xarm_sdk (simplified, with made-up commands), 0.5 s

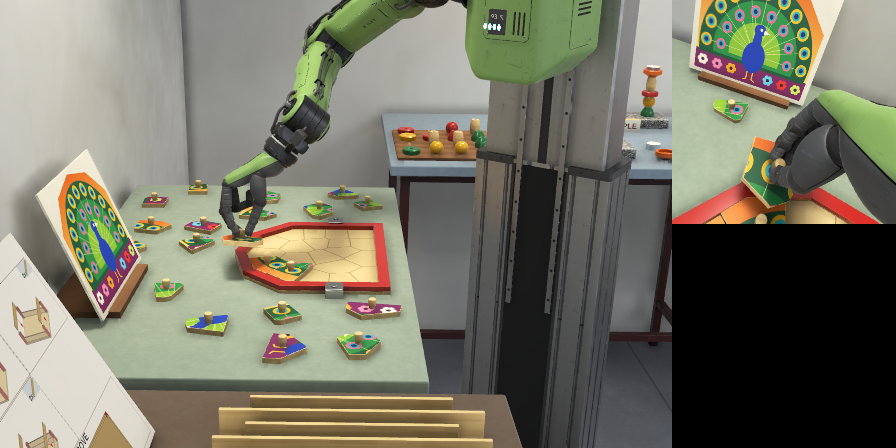R 327 -385 860, 26 15 -95, 50 -87 0, 4, tips 15 36 125, 24 57 126, 7 54 125, -10 42 58. Base. Camera 1446 610 1404, -77 -54 -34, -58 81 1
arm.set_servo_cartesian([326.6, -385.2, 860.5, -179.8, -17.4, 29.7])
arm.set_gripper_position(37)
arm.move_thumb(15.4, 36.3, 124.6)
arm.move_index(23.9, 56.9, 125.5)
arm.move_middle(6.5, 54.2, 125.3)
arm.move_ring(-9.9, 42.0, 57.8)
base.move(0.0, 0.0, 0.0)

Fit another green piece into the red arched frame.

arm.set_servo_cartesian([256.0, -392.5, 841.9, -176.9, -8.1, 30.6])
arm.set_gripper_position(0)
arm.move_thumb(15.4, 43.4, 122.2)
arm.move_index(22.8, 52.2, 123.8)
arm.move_middle(6.2, 51.1, 124.0)
arm.move_ring(-9.9, 41.7, 58.1)
base.move(0.1, 0.0, 0.0)
